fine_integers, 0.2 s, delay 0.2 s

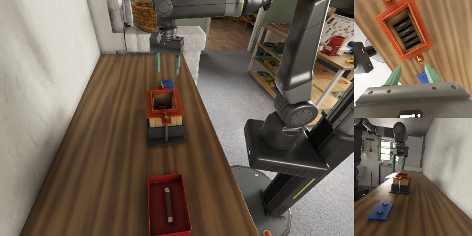R 568 7 190, 0 0 -100, 100 -9 0, 63. Base. Camera 435 614 502, 11 -74 -67, -98 -17 3
56816,737,19022,-23139,-21243,69,6286,0,0,0

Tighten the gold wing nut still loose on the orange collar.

52241,687,21326,-23136,-21238,13,9966,0,0,1
